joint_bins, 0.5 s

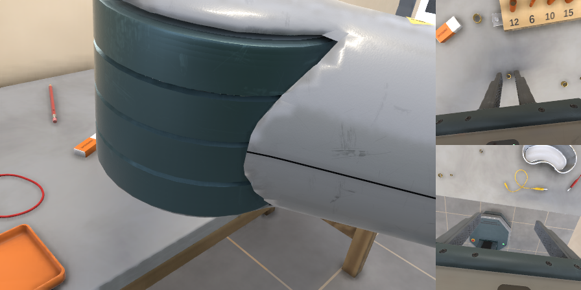R joints 115 35 -89 99 113 -102 67, 566 -171 1071, 0 0 -100, 0 -100 0, 128. L joints 96 39 -93 87 92 -89 47, 690 261 876, 5 0 -100, 0 -100 0, 29. Torso joints 575. Camera 303 601 1194, 59 -61 -52, -68 -73 8

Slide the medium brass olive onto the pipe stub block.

128 128 128 128 128 128 128 255 128 128 125 128 128 131 128 57 129
